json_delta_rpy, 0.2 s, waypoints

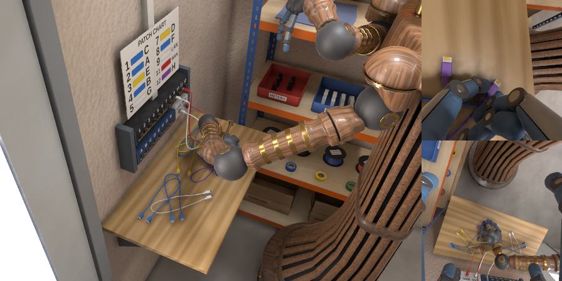R 355 -165 592, -19 15 -97, 43 90 5, 195, tips 0 -110 179, 109 0 179, 0 109 179, -109 0 179. L 524 -21 22, -40 -30 -87, -68 -54 50, 0, tips 0 -21 147, 15 -1 182, 0 25 104, -13 -1 181. Base. Camera 266 1226 1254, 22 -72 -66, -94 -34 5

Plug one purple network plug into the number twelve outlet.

{"right": {"position": {"x": 0.2, "y": 0.0, "z": 0.1}, "thumb": {"thumb_x": 0.0, "thumb_y": 0.1, "thumb_z": 0.0}, "index": {"index_x": -0.1, "index_y": 0.0, "index_z": 0.0}, "middle": {"middle_x": 0.0, "middle_y": -0.1, "middle_z": 0.0}, "ring": {"ring_x": 0.1, "ring_y": 0.0, "ring_z": 0.0}}, "left": {"position": {"x": -0.7, "y": -0.2, "z": 11.0}, "thumb": {"thumb_x": 0.0, "thumb_y": -5.1, "thumb_z": -6.2}, "index": {"index_x": -10.0, "index_y": 0.6, "index_z": -6.0}, "middle": {"middle_x": 0.0, "middle_y": 0.3, "middle_z": 5.9}, "ring": {"ring_x": 13.8, "ring_y": -0.6, "ring_z": -7.5}}, "base": {"forward": 0.0, "left": 0.1, "turn_left": 0.0}}
